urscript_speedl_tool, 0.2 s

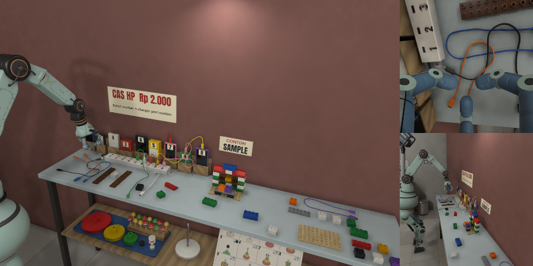R -565 709 1401, 18 98 12, -83 22 -52, 27, tips 0 -21 133, 19 11 133, -19 11 133. Base. Camera 829, 1 39 92, 100 -4 0

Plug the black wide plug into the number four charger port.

speedl(in_tool([-0.031, -0.030, 0.028, -0.01, 0.09, 1.68]), a=5)
rq_move(207)
set_thumb([0.000, 0.000, 0.000])
set_index([0.000, 0.000, 0.000])
set_middle([0.000, 0.000, 0.000])
set_base([0.000, 0.000, 0.00])
